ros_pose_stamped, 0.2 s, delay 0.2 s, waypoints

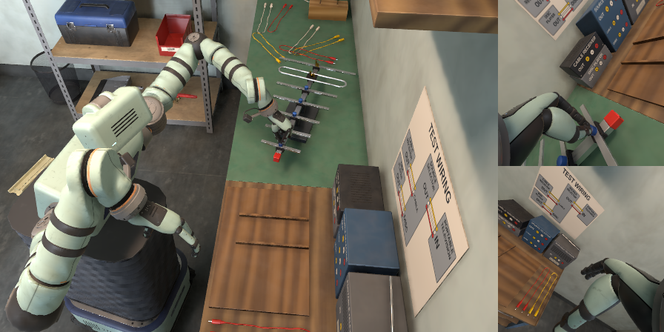R 483 -265 454, 0 0 -100, 100 0 0, 81, tips 13 -10 103, 18 89 104, 3 90 105. L 544 361 127, 0 0 -100, -100 5 0, 0, tips 12 -34 104, 15 -43 105, 5 -36 57. Base. Camera 747 -603 1134, -20 62 -76, 95 31 -1
right_pose: {position: {x: 0.4831, y: -0.2647, z: 0.4541}, orientation: {x: -0.708, y: -0.706, z: 0.000, w: 0.002}}
right_gripper: {position: 0.0806}
right_thumb: {thumb_x: 0.0126, thumb_y: -0.0104, thumb_z: 0.1033}
right_index: {index_x: 0.0178, index_y: 0.0890, index_z: 0.1043}
right_middle: {middle_x: 0.0034, middle_y: 0.0896, middle_z: 0.1053}
left_pose: {position: {x: 0.5441, y: 0.3610, z: 0.1268}, orientation: {x: -0.690, y: 0.724, z: 0.001, w: 0.003}}
left_gripper: {position: 0.0000}
left_thumb: {thumb_x: 0.0125, thumb_y: -0.0339, thumb_z: 0.1043}
left_index: {index_x: 0.0146, index_y: -0.0425, index_z: 0.1054}
left_middle: {middle_x: 0.0054, middle_y: -0.0364, middle_z: 0.0571}
base: {forward: 0.0000, left: 0.0000, turn_left: 0.000}

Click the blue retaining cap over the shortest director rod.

right_pose: {position: {x: 0.4833, y: -0.2646, z: 0.4539}, orientation: {x: -0.707, y: -0.707, z: 0.000, w: 0.001}}
right_thumb: {thumb_x: 0.0126, thumb_y: -0.0103, thumb_z: 0.1033}
left_pose: {position: {x: 0.5438, y: 0.3608, z: 0.1214}, orientation: {x: -0.687, y: 0.726, z: 0.000, w: 0.000}}
left_thumb: {thumb_x: 0.0145, thumb_y: -0.0489, thumb_z: 0.0983}
left_index: {index_x: 0.0176, index_y: -0.0265, index_z: 0.0984}
left_middle: {middle_x: 0.0054, middle_y: -0.0364, middle_z: 0.0576}
base: {forward: 0.0001, left: -0.0005, turn_left: 0.000}
